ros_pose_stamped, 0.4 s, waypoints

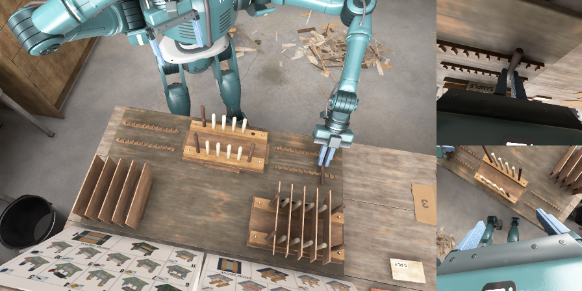R 284 -117 327, 34 8 -94, 26 -97 1, 110. L 620 244 38, 50 -27 -82, 49 87 1, 11. Base. Camera 841 -198 874, -42 14 -90, 32 95 0
right_pose: {position: {x: 0.2841, y: -0.1170, z: 0.3266}, orientation: {x: -0.975, y: -0.130, z: -0.179, w: 0.019}}
right_gripper: {position: 0.1096}
left_pose: {position: {x: 0.6202, y: 0.2437, z: 0.0384}, orientation: {x: 0.243, y: 0.923, z: -0.072, w: 0.289}}
left_gripper: {position: 0.0105}
base: {forward: 0.0000, left: 0.0000, turn_left: 0.000}

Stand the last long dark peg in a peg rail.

right_pose: {position: {x: 0.2842, y: -0.1169, z: 0.3267}, orientation: {x: -0.975, y: -0.130, z: -0.179, w: 0.019}}
left_pose: {position: {x: 0.6025, y: 0.2242, z: 0.1017}, orientation: {x: 0.424, y: 0.846, z: -0.031, w: 0.321}}
left_gripper: {position: 0.0000}
base: {forward: 0.0000, left: 0.0001, turn_left: 0.000}
